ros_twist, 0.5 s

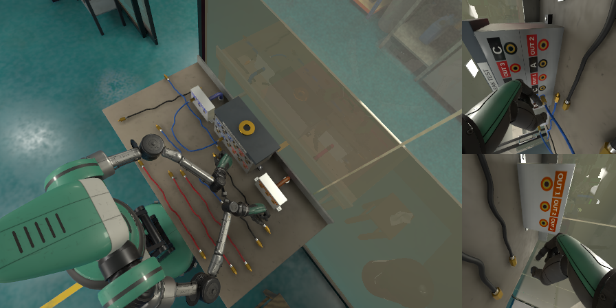R 571 -296 87, 8 -81 -58, 99 11 -1, 7, tips 15 31 124, 15 62 125, 6 43 74, -10 41 66, -21 39 60. L 576 98 88, 4 81 -59, -100 5 0, 7, tips 15 -31 124, 16 -62 125, 6 -43 74, -10 -40 66, -21 -39 60. Base. Camera 259 -258 1354, 28 24 -93, 81 -58 9

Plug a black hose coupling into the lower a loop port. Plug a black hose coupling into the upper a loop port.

right_twist: {linear: {x: 0.001, y: -0.011, z: -0.045}, angular: {x: 0.00, y: 0.00, z: -0.02}}
right_gripper: {position: 0.007}
right_thumb: {thumb_x: 0.000, thumb_y: 0.000, thumb_z: 0.000}
right_index: {index_x: 0.000, index_y: 0.000, index_z: 0.000}
right_middle: {middle_x: 0.000, middle_y: 0.000, middle_z: 0.000}
right_ring: {ring_x: 0.000, ring_y: 0.000, ring_z: 0.000}
right_little: {little_x: 0.000, little_y: 0.000, little_z: 0.000}
left_twist: {linear: {x: 0.001, y: 0.002, z: -0.044}, angular: {x: -0.01, y: 0.00, z: 0.03}}
left_gripper: {position: 0.007}
left_thumb: {thumb_x: 0.000, thumb_y: 0.000, thumb_z: 0.000}
left_index: {index_x: 0.000, index_y: 0.000, index_z: 0.000}
left_middle: {middle_x: 0.000, middle_y: 0.000, middle_z: 0.000}
left_ring: {ring_x: 0.000, ring_y: 0.000, ring_z: 0.000}
left_little: {little_x: 0.000, little_y: 0.000, little_z: 0.000}
cmd_vel: {linear: {x: 0.000, y: 0.000}, angular: {z: 0.000}}
